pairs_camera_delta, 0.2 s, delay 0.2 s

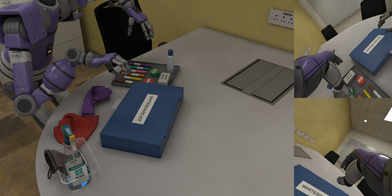R -94 -103 1260, 70 68 19, 64 -49 -60, 29, tips 15 25 124, 21 69 126, 4 69 125, -12 69 122. L -40 -309 1483, 5 83 56, -83 -28 48, 96, tips 15 12 123, 21 -106 124, 4 -106 125, -13 -107 122. Base. Camera 847, -4 -83 -56

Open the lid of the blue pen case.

R: position x=-56 y=+39 z=+49 rotation rx=-1.9 ry=+3.5 rz=-5.0 grip=+6 thumb thumb_x=+0 thumb_y=-3 thumb_z=+0 index index_x=+0 index_y=+3 index_z=+0 middle middle_x=+0 middle_y=+3 middle_z=+0 ring ring_x=+0 ring_y=+3 ring_z=+0 | L: position x=+0 y=+0 z=+0 rotation rx=+0.1 ry=+0.0 rz=+0.0 | base forward=+0 left=+0 turn_left=+0.0
